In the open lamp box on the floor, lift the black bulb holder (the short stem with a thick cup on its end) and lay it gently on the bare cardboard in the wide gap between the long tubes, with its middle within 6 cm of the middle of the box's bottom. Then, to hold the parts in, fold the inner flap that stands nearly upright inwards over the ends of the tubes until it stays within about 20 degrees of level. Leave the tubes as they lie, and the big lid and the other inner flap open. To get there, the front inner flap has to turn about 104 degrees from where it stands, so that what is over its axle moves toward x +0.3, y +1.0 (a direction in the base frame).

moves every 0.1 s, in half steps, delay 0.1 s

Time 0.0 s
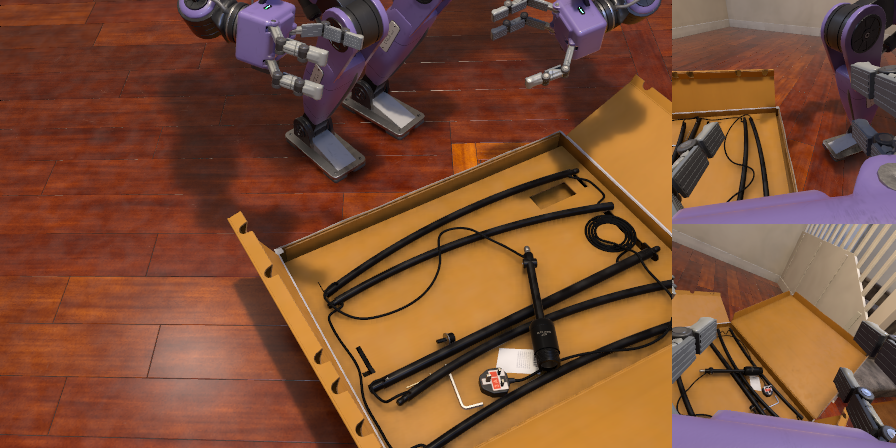C550 R488660469589512456459474412128e421612569 L561697513406519473468475592128e593626585

hold
R500500500518502492500
R500500500543506478500
R500500500568510467500
R500500500586512459500
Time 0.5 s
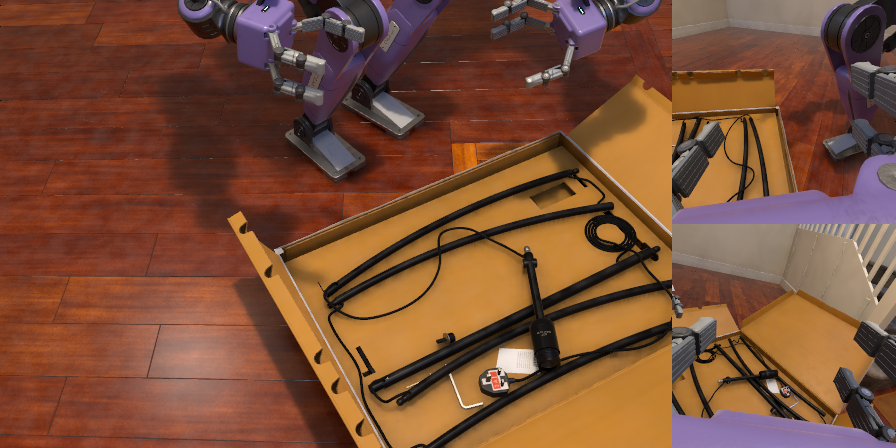C550 R488660469589512455455499411128e418611568 L561697513406519473468475592128e593626585

R500500500593512454500
R500500500593512454493
R517516495573512472500
R548538487543508501490
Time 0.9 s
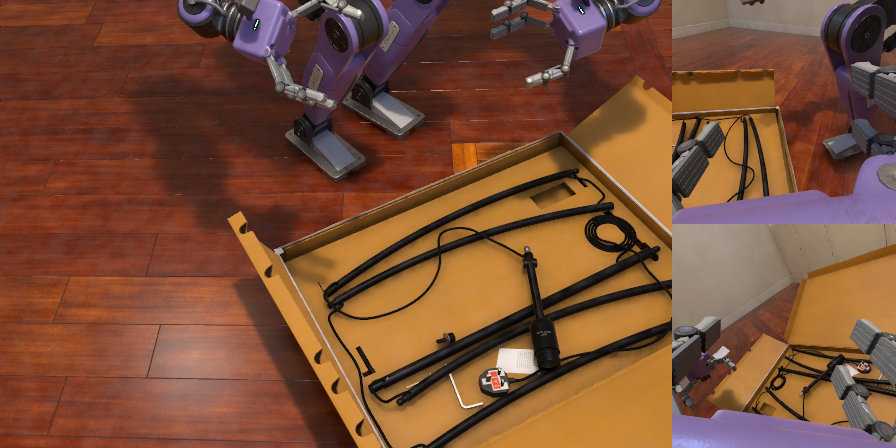C550 R489661469589513455460569440121e409607562 L561697514406519473468475592128e593626585

R571556482527506520500
R578564479523506527490
R582564480523506529500
R584564481523506529490
